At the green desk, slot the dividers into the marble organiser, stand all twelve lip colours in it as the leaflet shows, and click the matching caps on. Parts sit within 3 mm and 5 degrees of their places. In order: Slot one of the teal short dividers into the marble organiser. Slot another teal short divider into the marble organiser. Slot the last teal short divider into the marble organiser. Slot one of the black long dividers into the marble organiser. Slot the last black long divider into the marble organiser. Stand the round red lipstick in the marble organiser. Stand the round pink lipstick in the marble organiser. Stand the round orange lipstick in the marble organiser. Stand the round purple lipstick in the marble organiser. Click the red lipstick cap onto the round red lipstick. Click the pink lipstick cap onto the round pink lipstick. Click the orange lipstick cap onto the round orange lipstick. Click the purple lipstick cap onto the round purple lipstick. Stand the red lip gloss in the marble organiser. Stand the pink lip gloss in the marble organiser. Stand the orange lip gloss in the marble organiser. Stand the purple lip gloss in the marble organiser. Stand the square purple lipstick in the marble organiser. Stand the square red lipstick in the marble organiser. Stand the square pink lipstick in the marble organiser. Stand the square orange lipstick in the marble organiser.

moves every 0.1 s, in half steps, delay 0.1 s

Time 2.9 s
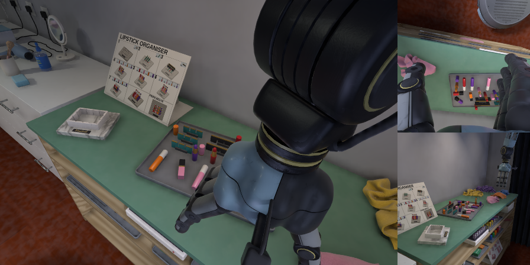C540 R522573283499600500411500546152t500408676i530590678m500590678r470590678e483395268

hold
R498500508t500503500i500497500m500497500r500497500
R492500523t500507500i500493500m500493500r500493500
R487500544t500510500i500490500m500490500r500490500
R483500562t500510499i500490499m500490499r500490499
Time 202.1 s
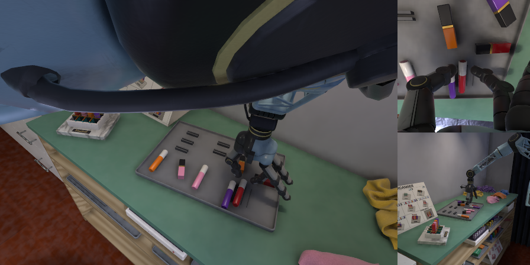C540 R547626354502600500590498457027t500474676i530624658m500524678r470624657e507488270

hold
hold
hold
R500504502
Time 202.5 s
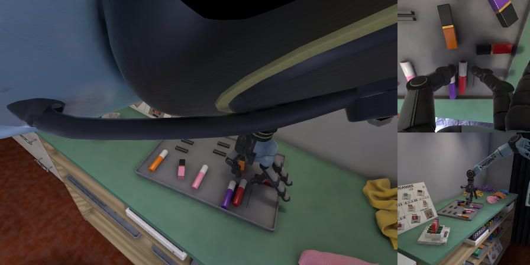C540 R547627354501600500590500457027t500474676i530624658m500524678r470624657e507489269

R500508502498500500500
R500512500
R500512500
R498512500
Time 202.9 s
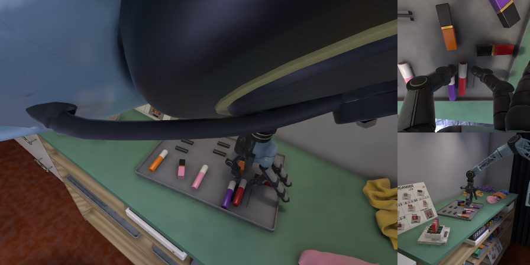C540 R547629354501600499590499457027t500474676i530624658m500524678r470624657e507490270

R498512501
R500512502
R500510500
R500510500
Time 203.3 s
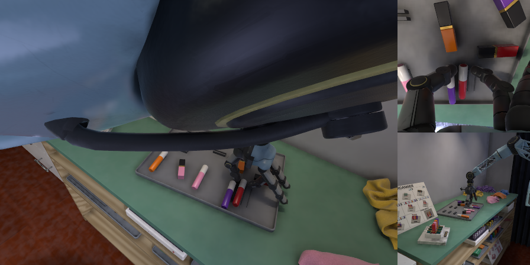C540 R547631354501600499590499457027t500474676i530624658m500524678r470624657e508492271

R500510500
R500508500
R500500500t500499501
hold
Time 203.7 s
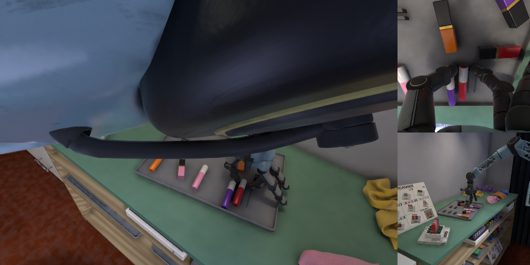C540 R547632354500600500590499457027t500475675i530624658m500524678r470624657e508493271

R500500500
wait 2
Rt500498500
Rt500503500m500497500
Rt500505500m500495500
Rm500495500
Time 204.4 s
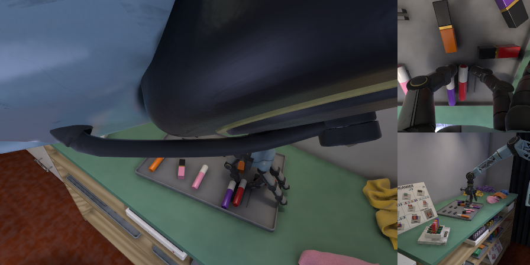C540 R547632354501600499590499457025t500475676i530624658m500523678r470624657e508493271

Rt500505500m500495500
Rt500506500m500495500
Rm500495500
Rt500502499m500497499
R502502499t500506497i500499501m500491496r500498502
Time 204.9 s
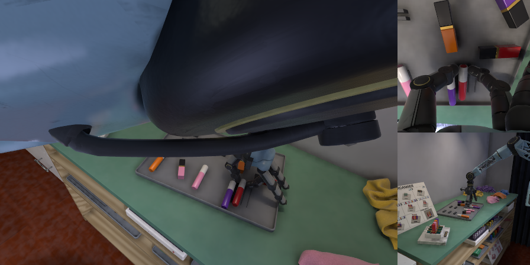C540 R547632354500600500590499457016t500478677i530624658m500518679r470624657e508493271

Rt500511495i500495504m500485493r500494505
Rt500513495i500491508m500483493r500492507
R500494500r500492506
R500476500500498500500i500492506r500492506
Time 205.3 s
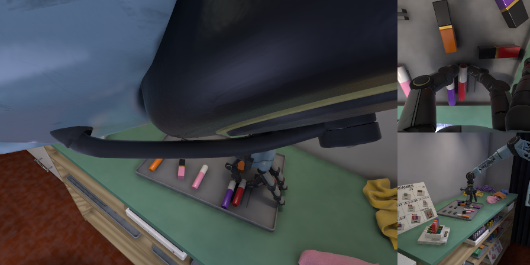C540 R547632354501600499590499457014t500479676i530617663m500516678r470618663e508493271

R488458505501500496500i500492506r500492506
R459446517500504490500i500492505r500492505
R428444532499510485500i500494504r500492505
R407448545500514482500
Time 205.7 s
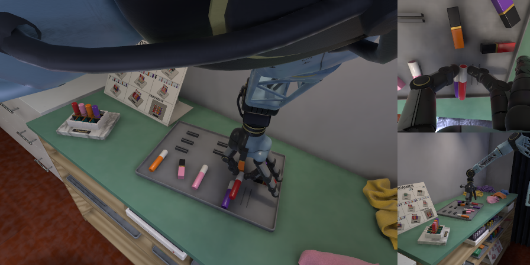C540 R542623357506600500589495455014t500479676i530608670m500516678r470608670e505484271

R398456547501514478500i500496502r500494503
R398464545503516478500
R403468544503516478500r500495503
R410472540504516476500i500496502r500495503
